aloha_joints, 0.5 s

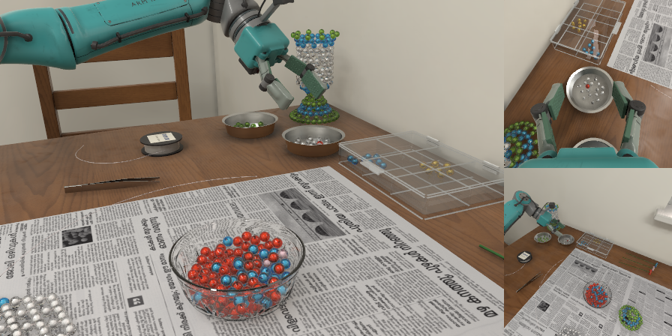R joints -13 42 58 -49 -87 -105, 1083 -1 83, 33 -70 -63, -91 -42 0, 71. Camera 756 -684 270, 31 87 -38, 94 -34 -4
[-0.226, 0.729, 1.012, -0.863, -1.518, -1.835, 0.74]

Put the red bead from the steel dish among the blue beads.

[-0.228, 0.794, 0.816, -0.905, -1.487, -1.681, 0.11]
